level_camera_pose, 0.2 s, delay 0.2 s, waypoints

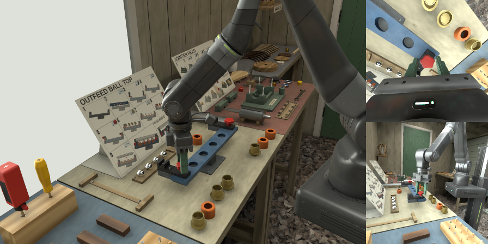R -25 532 791, 0 100 -1, 19 -1 -98, 45. Base. Camera 633, -2 44 90, 100 4 0
R494633448500600499519499402045 B500500500

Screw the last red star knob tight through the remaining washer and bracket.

R494633448500600499571500430045 B500499500
